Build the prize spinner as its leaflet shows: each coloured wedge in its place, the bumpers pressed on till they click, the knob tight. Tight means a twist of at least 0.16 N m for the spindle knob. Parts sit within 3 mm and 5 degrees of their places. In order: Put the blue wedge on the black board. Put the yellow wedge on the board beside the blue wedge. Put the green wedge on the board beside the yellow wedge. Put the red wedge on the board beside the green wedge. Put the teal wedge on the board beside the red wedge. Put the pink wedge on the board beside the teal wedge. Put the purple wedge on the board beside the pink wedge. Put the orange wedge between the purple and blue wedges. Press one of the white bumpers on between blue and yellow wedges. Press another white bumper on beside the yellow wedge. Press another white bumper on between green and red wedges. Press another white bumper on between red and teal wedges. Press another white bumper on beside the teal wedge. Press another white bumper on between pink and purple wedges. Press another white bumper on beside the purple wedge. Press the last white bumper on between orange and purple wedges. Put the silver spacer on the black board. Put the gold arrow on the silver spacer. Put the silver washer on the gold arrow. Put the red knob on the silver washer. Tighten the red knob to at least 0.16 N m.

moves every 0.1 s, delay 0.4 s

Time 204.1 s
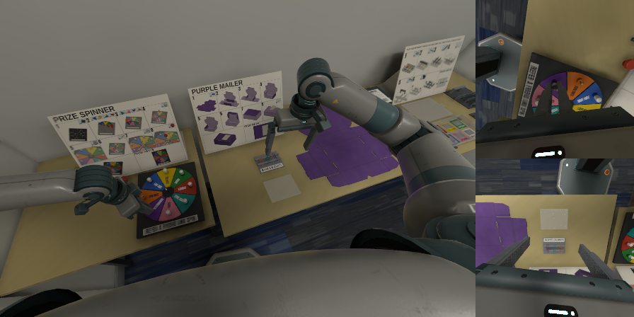C556 R546622346500600500401500483128e622588327 L421663306507600507431500572013e345563267

L500505499500500500500
hold
hold
hold
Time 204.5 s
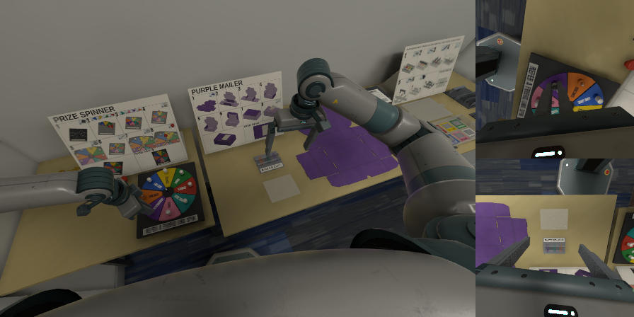C556 R546622346500600500401500483128e622588328 L420664307507599507431500572013e345564267

L500501499e501497504
L500498499
L500497499
hold
hold
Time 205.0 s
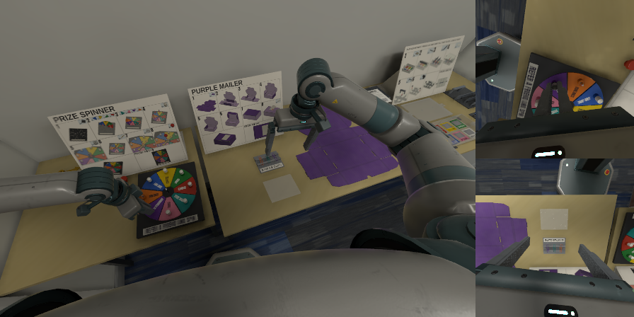C556 R546622347500600500401500483128e622588328 L420664307507599508431500572013e345564267

hold
hold
hold
L500497499500500500515
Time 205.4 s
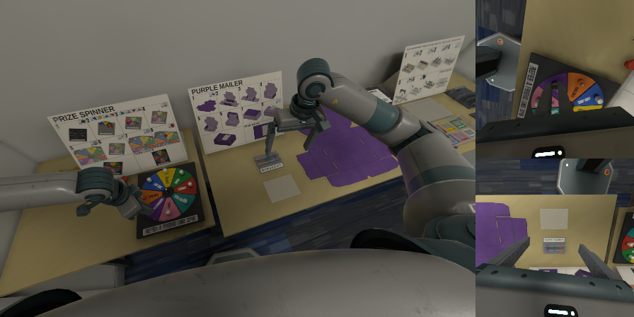C556 R546623346500600500401500483128e622588327 L421664306507599507431500572013e346563267

hold
hold
hold
L499493499
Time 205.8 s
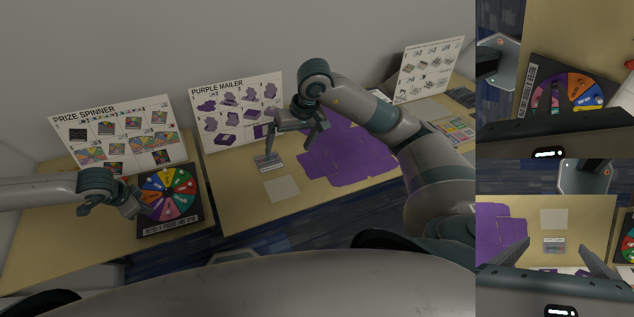C556 R546622346500600500401500483128e622588327 L421664306507599507431500572014e346563267

L497481500500498500500
L483474501500491500500
L460475503500480500500
L438483504500469500500
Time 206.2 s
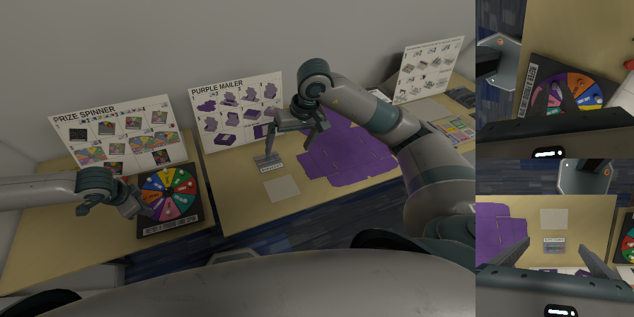C556 R546623346500600500401500483128e622588327 L420663306507599507431500572028e346563267

L423490505500460500500
L417496505500453500503
L416499506500448500500
L416499506500444501495
